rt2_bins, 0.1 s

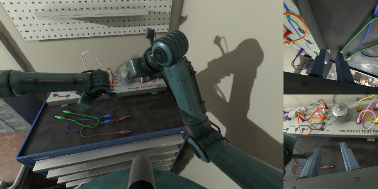R 495 23 1168, 57 40 -71, 48 -87 -10, 40. L 491 260 1033, 31 60 -74, -95 16 -26, 22. Base. Head 0 43. Camera 112 0 1426, 73 0 -68, 0 -100 0

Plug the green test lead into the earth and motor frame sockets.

0 120 132 124 129 124 135 161 124 137 125 138 140 123 204 128 128 128 128 128
